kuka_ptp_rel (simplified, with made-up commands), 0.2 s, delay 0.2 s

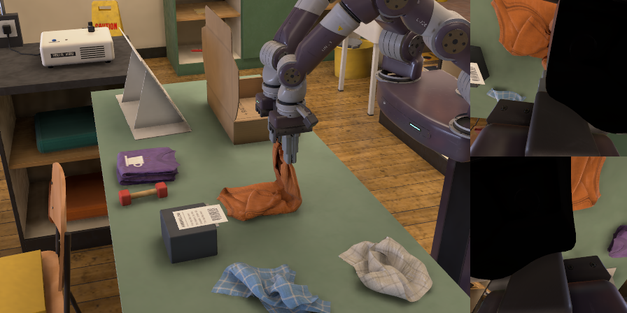R joints -17 38 7 92 0 44 -73, 484 -59 157, -2 -1 -100, 100 1 -2, 3. L joints -17 41 2 94 0 44 -72, 486 60 156, -2 1 -100, -100 -1 2, 3. Torso joints 741. Base. Camera 936 1232 815, -23 -86 -47, -97 26 -1

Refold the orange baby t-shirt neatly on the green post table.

R: PTP_REL {A1 0.05, A2 0.14, A3 -0.13, A4 -0.31, A5 0.00, A6 0.30, A7 -0.05}
R: GRIP(2.5)
L: PTP_REL {A1 0.04, A2 0.15, A3 -0.14, A4 -0.38, A5 0.00, A6 0.36, A7 -0.04}
L: GRIP(3.9)
